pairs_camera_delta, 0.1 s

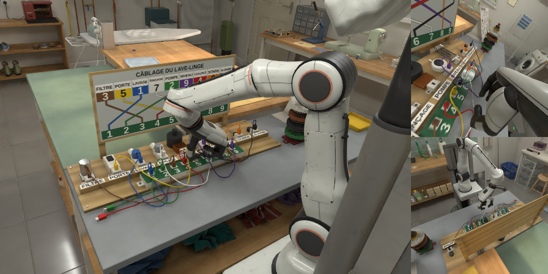R -9 78 1098, -17 80 58, 87 -16 47, 12, tips 24 42 154, 25 91 157, 9 62 105, -14 57 93, -30 55 84. Base. Camera 727, 6 -86 -51

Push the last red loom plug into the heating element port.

position x=-50 y=+20 z=-28 rotation rx=-4.4 ry=+9.9 rz=+5.4 grip=-1 thumb thumb_x=-1 thumb_y=+0 thumb_z=+0 index index_x=+0 index_y=+0 index_z=+0 middle middle_x=+0 middle_y=+0 middle_z=+0 ring ring_x=+0 ring_y=+0 ring_z=+0 little little_x=+0 little_y=+0 little_z=-1 | base forward=+0 left=+0 turn_left=+0.0
